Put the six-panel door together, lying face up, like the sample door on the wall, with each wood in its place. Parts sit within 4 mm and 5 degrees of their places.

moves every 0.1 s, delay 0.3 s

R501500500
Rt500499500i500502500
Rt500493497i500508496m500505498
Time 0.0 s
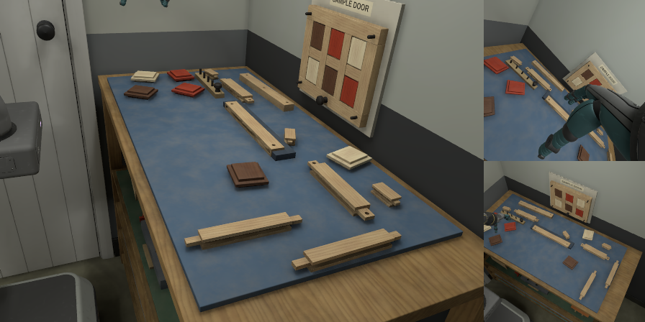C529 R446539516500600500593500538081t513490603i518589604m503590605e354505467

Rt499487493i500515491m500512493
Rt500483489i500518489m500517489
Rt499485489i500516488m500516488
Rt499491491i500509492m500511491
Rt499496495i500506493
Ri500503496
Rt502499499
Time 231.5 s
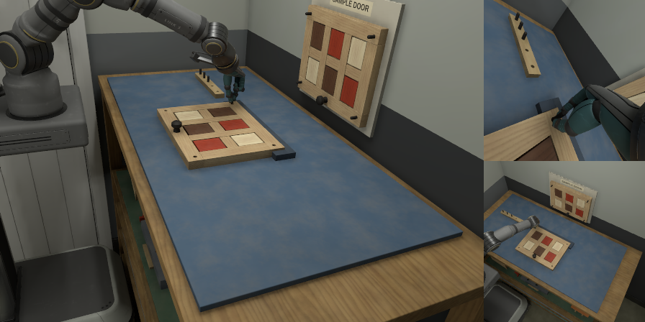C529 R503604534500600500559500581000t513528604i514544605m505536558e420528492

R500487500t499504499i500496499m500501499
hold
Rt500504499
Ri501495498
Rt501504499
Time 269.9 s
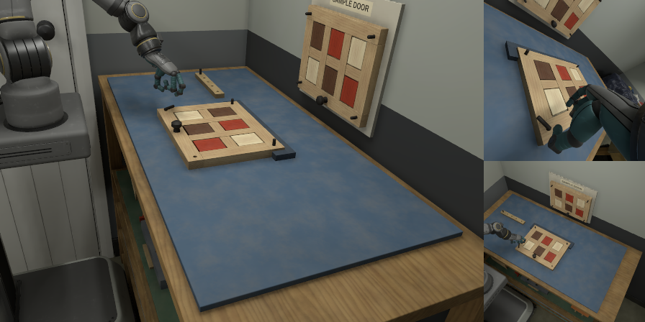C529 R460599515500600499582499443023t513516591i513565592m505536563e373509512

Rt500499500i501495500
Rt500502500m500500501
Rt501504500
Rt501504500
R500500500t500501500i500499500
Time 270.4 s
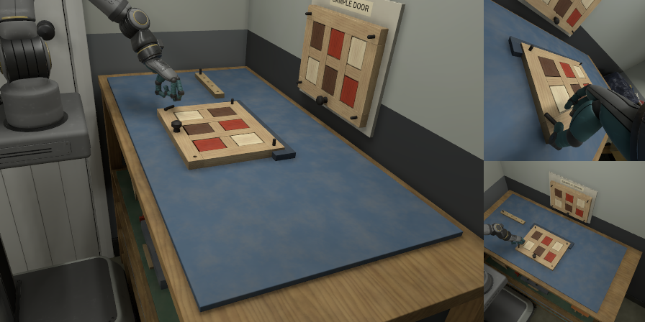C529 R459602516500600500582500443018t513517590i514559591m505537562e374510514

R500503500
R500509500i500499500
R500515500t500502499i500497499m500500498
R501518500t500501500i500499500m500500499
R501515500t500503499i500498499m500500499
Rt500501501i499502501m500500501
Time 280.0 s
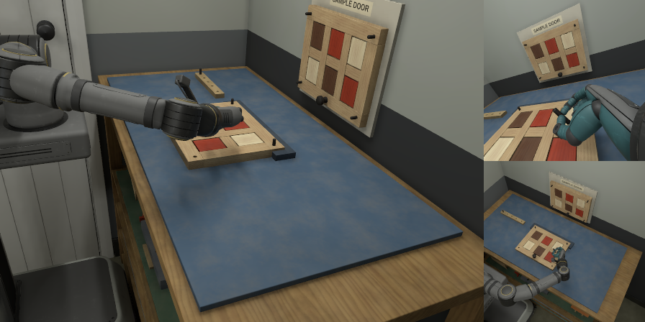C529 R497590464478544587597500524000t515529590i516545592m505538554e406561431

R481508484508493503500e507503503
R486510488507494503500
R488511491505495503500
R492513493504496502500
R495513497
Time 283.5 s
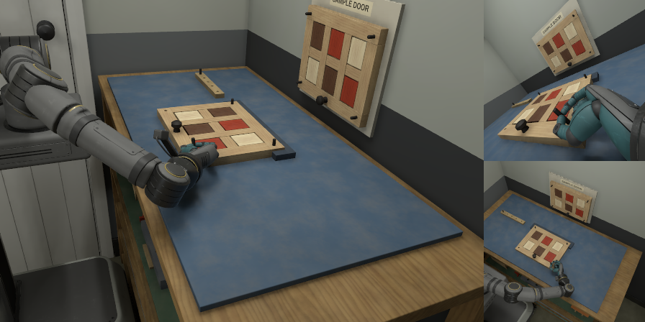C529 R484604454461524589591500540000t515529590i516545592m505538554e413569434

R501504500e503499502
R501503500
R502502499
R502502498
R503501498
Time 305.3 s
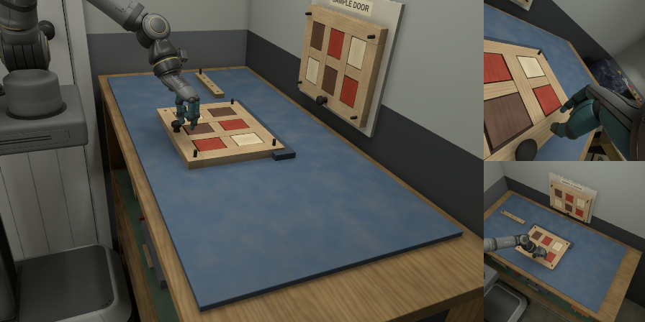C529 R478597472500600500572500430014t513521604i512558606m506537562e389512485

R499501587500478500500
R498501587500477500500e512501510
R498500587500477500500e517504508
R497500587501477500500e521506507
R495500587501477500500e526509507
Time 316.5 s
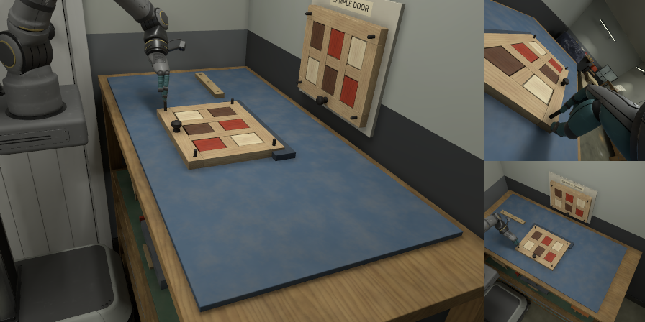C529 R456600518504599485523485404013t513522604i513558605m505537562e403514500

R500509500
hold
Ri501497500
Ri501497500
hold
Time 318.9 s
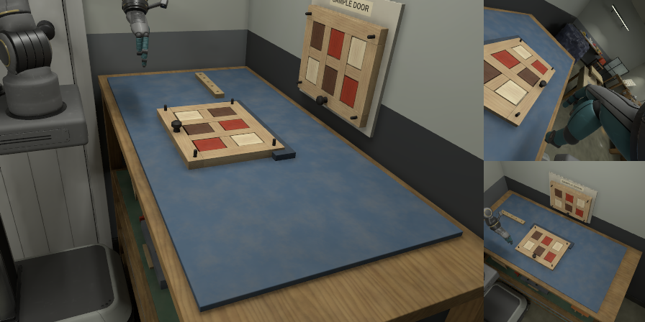C529 R444574513500600500524500403036t513506604i513572605m505537562e360509526

hold
hold
hold
hold
hold
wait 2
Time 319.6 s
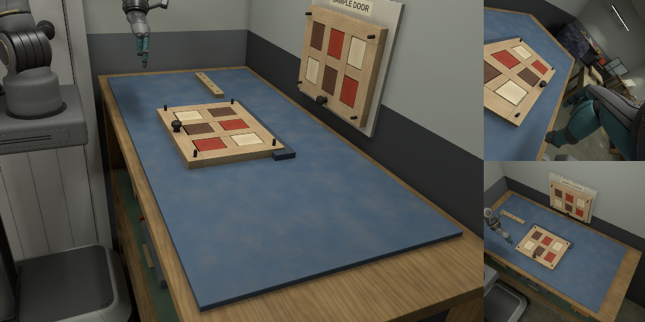C529 R445574513500600500524500403036t513506604i513572605m505537562e360509526

hold
hold
hold
hold
hold
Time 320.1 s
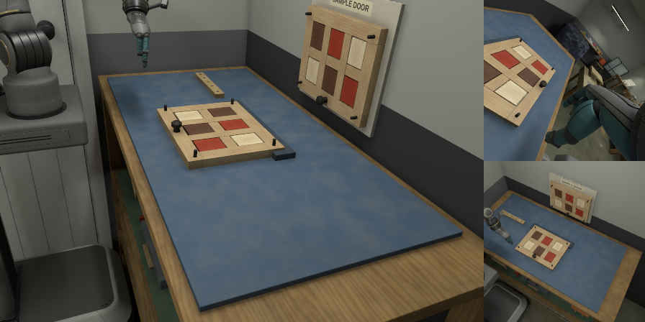C529 R445574513500600500524500403036t513506604i513572605m505537562e360509526

done
